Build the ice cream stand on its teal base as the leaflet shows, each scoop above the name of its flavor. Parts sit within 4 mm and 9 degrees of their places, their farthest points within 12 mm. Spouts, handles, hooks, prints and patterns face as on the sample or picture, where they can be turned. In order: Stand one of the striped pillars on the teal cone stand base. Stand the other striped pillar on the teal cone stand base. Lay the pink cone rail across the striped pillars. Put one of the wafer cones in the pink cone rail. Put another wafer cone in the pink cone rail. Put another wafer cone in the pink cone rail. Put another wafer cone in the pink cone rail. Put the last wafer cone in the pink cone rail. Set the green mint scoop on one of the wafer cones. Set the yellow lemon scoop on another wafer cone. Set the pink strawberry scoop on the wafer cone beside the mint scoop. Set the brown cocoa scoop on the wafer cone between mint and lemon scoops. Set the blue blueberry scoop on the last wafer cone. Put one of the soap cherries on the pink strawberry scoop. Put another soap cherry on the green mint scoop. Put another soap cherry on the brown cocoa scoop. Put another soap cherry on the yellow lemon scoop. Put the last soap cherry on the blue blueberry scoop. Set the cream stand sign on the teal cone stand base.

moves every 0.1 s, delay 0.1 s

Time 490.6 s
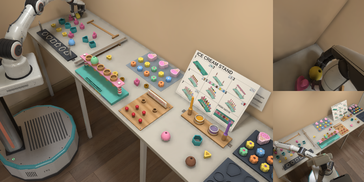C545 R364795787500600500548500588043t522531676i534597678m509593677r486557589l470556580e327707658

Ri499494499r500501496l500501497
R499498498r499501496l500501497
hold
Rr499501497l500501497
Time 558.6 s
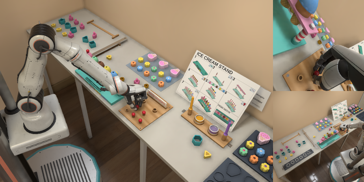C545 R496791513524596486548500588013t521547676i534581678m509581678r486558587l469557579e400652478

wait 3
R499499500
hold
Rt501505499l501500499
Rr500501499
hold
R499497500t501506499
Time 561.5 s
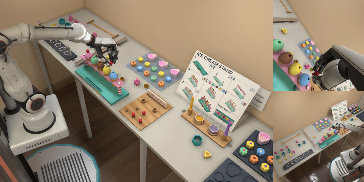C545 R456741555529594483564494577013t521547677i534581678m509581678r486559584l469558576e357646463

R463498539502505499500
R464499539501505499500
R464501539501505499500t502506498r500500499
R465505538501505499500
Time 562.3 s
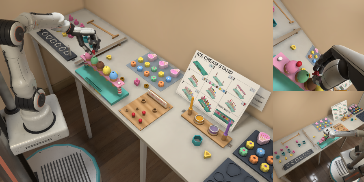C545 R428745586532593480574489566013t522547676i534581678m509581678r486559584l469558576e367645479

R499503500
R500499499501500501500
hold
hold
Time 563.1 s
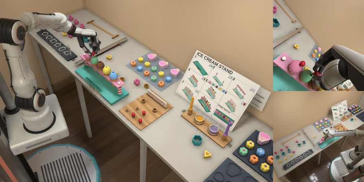C545 R428748586525595479575495566013t522547676i534581678m509581678r486559584l469558576e368645482

R500503499
R500505499
R500508499
R500508498
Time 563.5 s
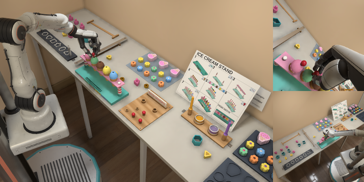C545 R428750586524595479575495566013t522547676i534581678m509581678r486559584l469558576e369645483

R500505498
hold
R500500499
hold
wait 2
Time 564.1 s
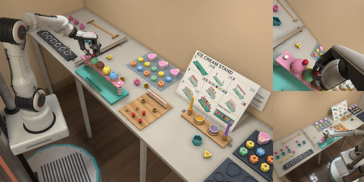C545 R428752586524595479575495566013t522547676i534581678m509581678r486559584l469558576e369645484

hold
R501499498
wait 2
R500500499
hold
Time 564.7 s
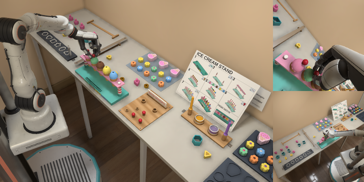C545 R428752586524595479575495566013t522547676i534581678m509581678r486559584l469558576e369645483

Rt500504499i499498499m500499499
R500499499t500501500i500499500m500499500
Rt500499500i500501500m500501500
Rt500498500i500502500m500502500
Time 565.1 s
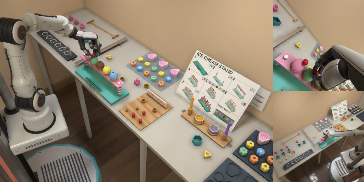C545 R428752586524595479575495566014t522546677i534581678m509581678r486559584l469558576e369645483

Rt500498500i500502500m500503500
Rt500497500i500503500m500503500
Rt500493500i500510500m500509500r500499503l500499502
Rt500489500i500514500m500513500r500501504
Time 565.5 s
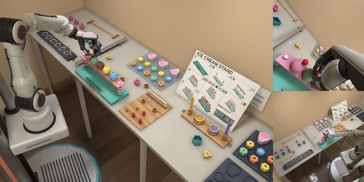C545 R428752586524595479575495566019t521544677i534584678m509584678r486559584l469558576e369645483

Rt500486500i499517500m500517500r500500505l500499502
Rt500491500r500501504l500500502
Rt500497500r500500503l501500502
Rr500500503l501500502
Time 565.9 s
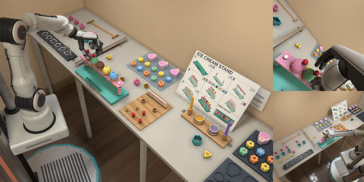C545 R428752586524595479575495566051t521530677i534602678m509602678r486559589l469557579e369645483

Rl500500502
Rr500499502l500500502
R500496499l500500502
R500488499r500499501
R502481496r500499501l501499501
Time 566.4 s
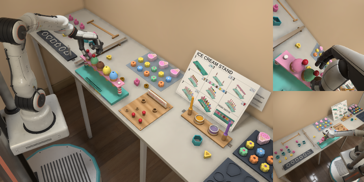C545 R428752586524595479575495566052t521530677i533603678m509603678r486558593l469557582e369645483

R506477490l501499501
R513478481500499501500l501499501
R522485468500498501500
R528493459500498501500l500500501
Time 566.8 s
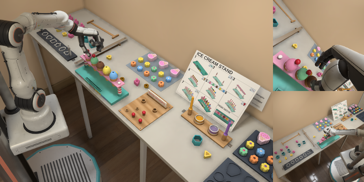C545 R431743582524595480575495567052t521530677i533604678m509604678r486557594l470556584e367645476

R530497455500498501500
R530499455500498500500
R530502455500498500500
R531503454499498500500
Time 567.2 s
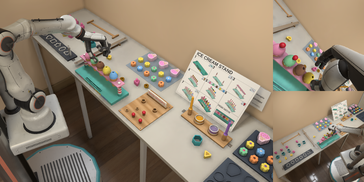C545 R444741564523595481572496569052t521530677i533604678m509604678r486557594l469556585e361645464

R531502455499498500500
R530502455499498500500
R530502455500498500500
R530503455500498500500
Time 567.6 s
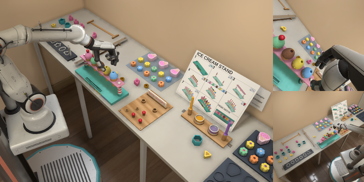C545 R457743544522596482569498572052t521530677i533604678m509604678r486557594l469556585e354646461

R530502456499498500500
R529503456499498500500
R529505458499498500500
R528508458499498500500
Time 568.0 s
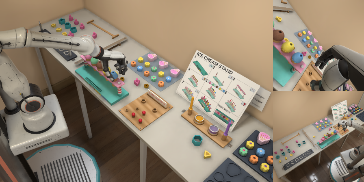C545 R470744525522596483567498574052t521530677i533604678m509604678r486557594l469556585e351646465

R528516459499497500500
R526525461
R522534467498499500500
R517541474498499500500
